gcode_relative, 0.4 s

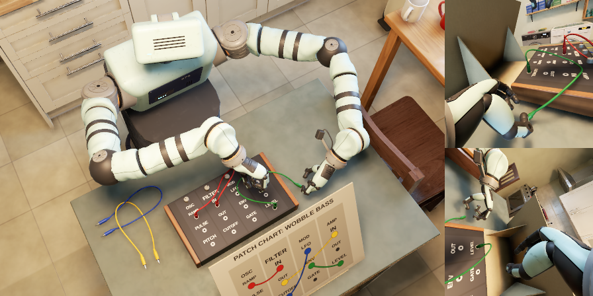R 599 17 207, 25 -12 -96, 76 64 12, 12, tips 12 22 104, 13 57 106, 5 36 62. L 605 188 46, -37 -39 -84, -72 69 0, 12, tips 15 -22 91, 14 -57 92, 5 -36 62. Base. Camera 988 -278 1414, -40 21 -89, 49 87 -2

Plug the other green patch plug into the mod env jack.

T1 G91 G1 X0.0 Y0.0 Z0.0 A0.0 B0.0 C0.0 S11.4
T2 G91 G1 X-0.2 Y-1.4 Z-7.7 A0.4 B-0.1 C0.0 S12.4
